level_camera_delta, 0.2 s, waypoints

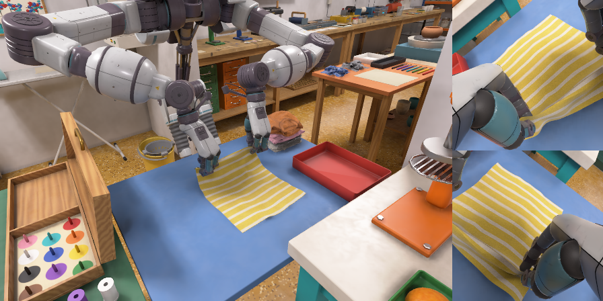R -95 515 762, -16 95 26, 59 30 -75, 0, tips 21 54 151, 29 70 154, 6 67 153. L 70 512 871, -16 95 26, -41 -30 86, 0, tips 22 -53 151, 25 -71 154, 6 -64 152. Base. Camera 585, -2 51 86, 100 5 0

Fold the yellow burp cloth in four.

R504523494491500494500t505528486i500479491m501492496 L504524495492500494500t504472486i504524490m501505498 B499500500
